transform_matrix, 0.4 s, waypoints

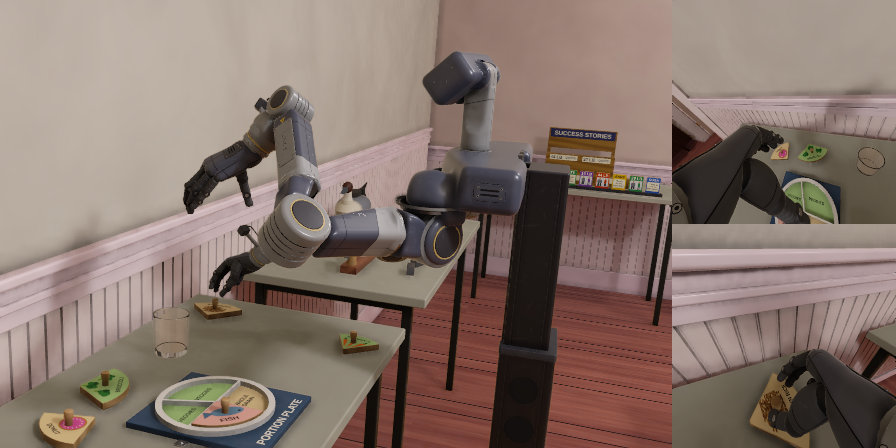R 732 -268 73, 37 45 -81, 77 -64 -1, 39, tips 15 20 125, 24 74 126, 6 74 125, -10 40 66, -22 39 60. L 495 230 435, 20 -27 -94, -80 -60 0, 96, tips 15 12 123, 21 -106 124, 4 -106 125, -13 -107 122, -28 -104 102. Base. Camera -116 1493 716, 27 -94 -22, -95 -29 5
right matrix: 0.521 0.768 0.374 0.732 0.619 -0.641 0.454 -0.268 0.588 -0.005 -0.809 0.073; gripper: 0.039; thumb: 0.015 0.020 0.125; index: 0.024 0.074 0.126; middle: 0.006 0.074 0.125; ring: -0.010 0.040 0.066; little: -0.022 0.039 0.060
left matrix: 0.565 -0.801 0.197 0.495 -0.756 -0.598 -0.265 0.230 0.331 0.001 -0.944 0.435; gripper: 0.096; thumb: 0.015 0.012 0.123; index: 0.021 -0.106 0.124; middle: 0.004 -0.106 0.125; ring: -0.013 -0.107 0.122; little: -0.028 -0.104 0.102
base: 0.000 0.000 0.000

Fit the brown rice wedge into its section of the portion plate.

right matrix: 0.522 0.766 0.375 0.733 0.618 -0.643 0.453 -0.270 0.588 -0.005 -0.809 0.070; gripper: 0.040; index: 0.024 0.074 0.125; little: -0.021 0.039 0.060
left matrix: 0.564 -0.802 0.197 0.495 -0.756 -0.598 -0.265 0.231 0.331 0.001 -0.944 0.434
